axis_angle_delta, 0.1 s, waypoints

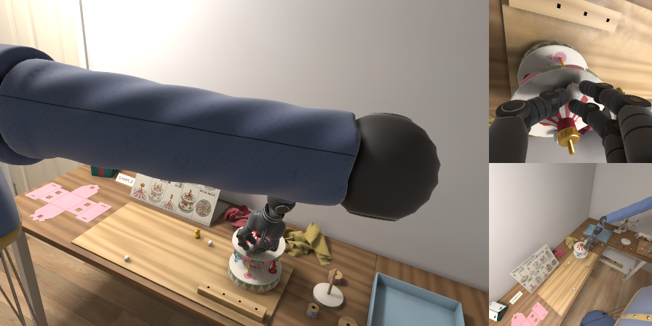R 714 -344 939, 17 35 -92, -42 87 26, 5, tips 0 -13 176, 15 21 178, -15 8 177. Base. Camera 16 -803 1645, 71 54 -45, 65 -76 10

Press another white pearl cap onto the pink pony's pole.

position: -0.1 0.0 1.1; gripper: 0.2; thumb: 0.0 0.2 0.0; index: 0.0 -0.4 -0.1; middle: 0.0 0.0 0.0
base: 0.0 0.0 0.0
